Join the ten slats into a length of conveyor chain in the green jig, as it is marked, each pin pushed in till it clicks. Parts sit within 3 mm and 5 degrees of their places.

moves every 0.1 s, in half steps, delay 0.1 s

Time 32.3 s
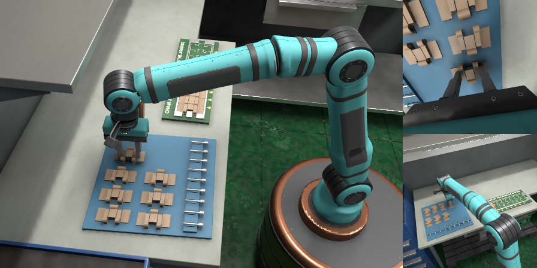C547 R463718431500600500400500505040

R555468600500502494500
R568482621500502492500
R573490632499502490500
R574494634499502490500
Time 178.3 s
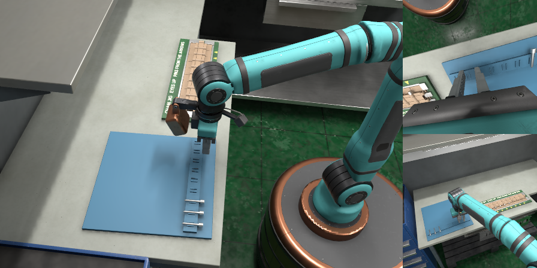C547 R517713431500600501489501401023

R500498347
R500502349
R501506357498502502500
R502512385
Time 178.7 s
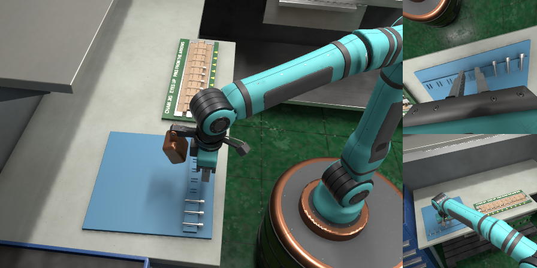C547 R517713408500600501489501401023

R501518417
R501514454498500500500
hold
hold
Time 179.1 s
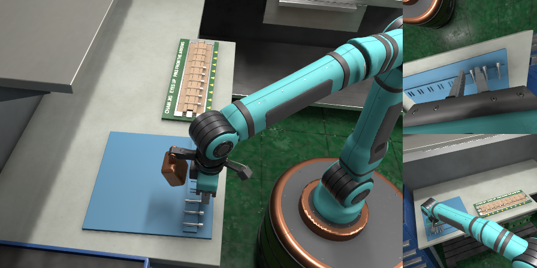C547 R517716395499600500489500401023

hold
R502498500500500500500
hold
R500500502
R500510504500494500500
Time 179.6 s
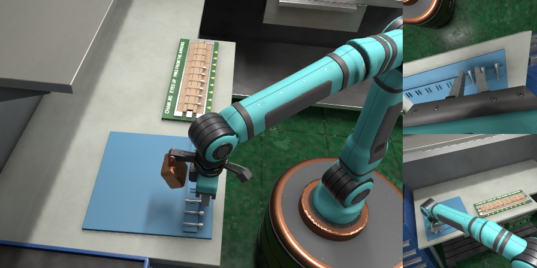C547 R517716394500600500489500401023

R499520506500488500500
R498528504
R498528504
R500520502
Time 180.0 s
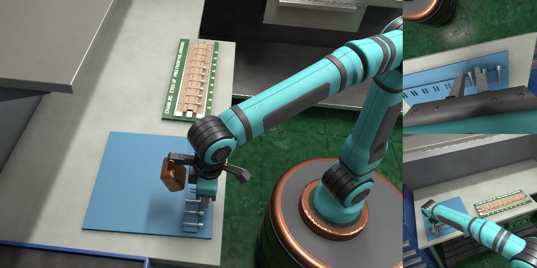C547 R516719395500600500493500400023

hold
hold
hold
R502498502500500500477
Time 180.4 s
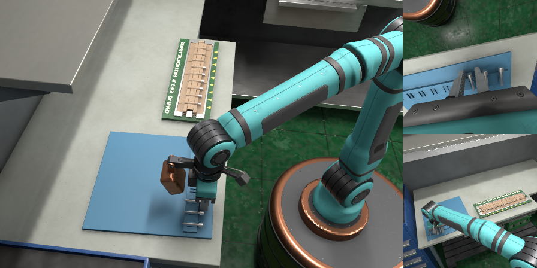C547 R516722395500600500494500400023

hold
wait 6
R502498504
hold
hold
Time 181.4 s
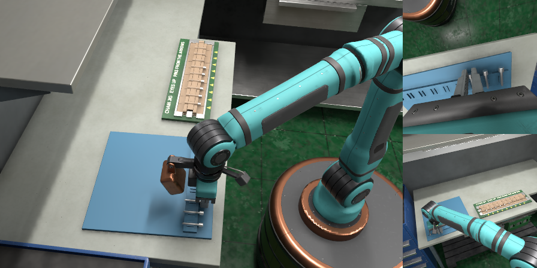C547 R516722395500600500494500400009

R502482504
R502468508
R504456528
R507456556
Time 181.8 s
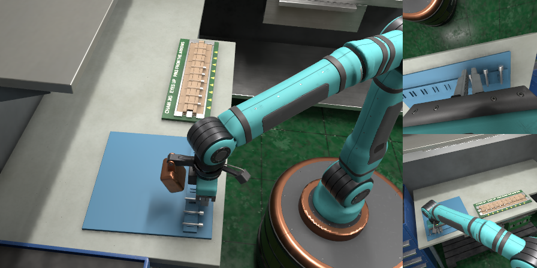C547 R516719395500600500494500400009

R512466591
R515478619
R518490639
R521496647
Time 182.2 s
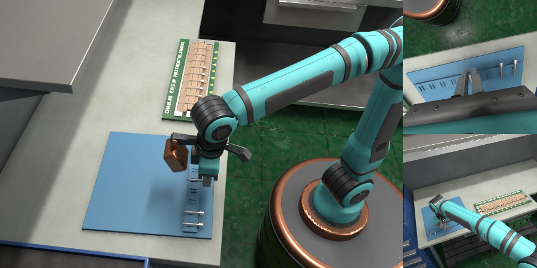C547 R518715409500600500494500400009

R521498651
R521498651502502500500
R519498651
R520500651
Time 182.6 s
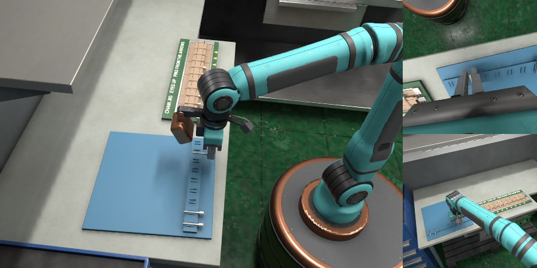C547 R520714432500600500493500400009

R520500651
R521500651
R521498651
R521498651
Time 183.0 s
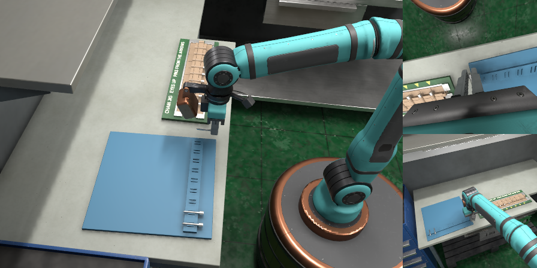C547 R523715455500600500493500400009

R521500651502502500500
R519500651
R519500651
R520500651
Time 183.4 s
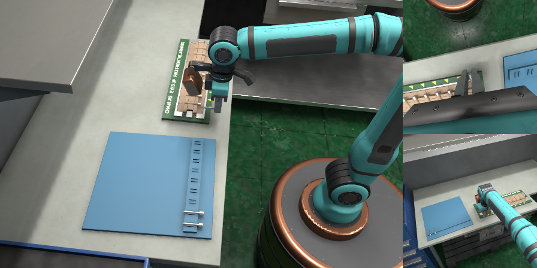C547 R526715479500600500492500400009

R520500651
R518500651
R518498651
R518498651502502500500
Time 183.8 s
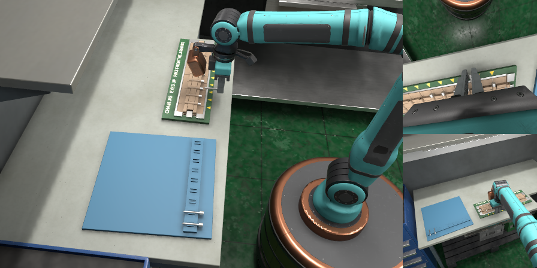C547 R529715502500600500492500400009

R520498651
R518502651
R515510645
R508518636
